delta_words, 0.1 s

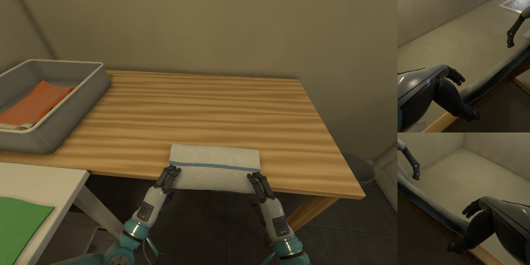R 158 489 237, -22 43 87, -11 -90 42, 78, tips 15 1 125, 21 93 126, 4 93 125. L -76 490 261, 39 44 81, -19 90 -39, 78, tips 15 0 125, 21 -93 125, 4 -93 125. Base. Head 6 46. Camera 494, 0 72 70, 100 0 0

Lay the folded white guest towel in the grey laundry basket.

R right 2 up 1 away 12 open 1t500499500i501501500m500501500 L up 1 away 13 tipaway 1 tipright 1t500500500i500500500m500500500 B500500500 E500500
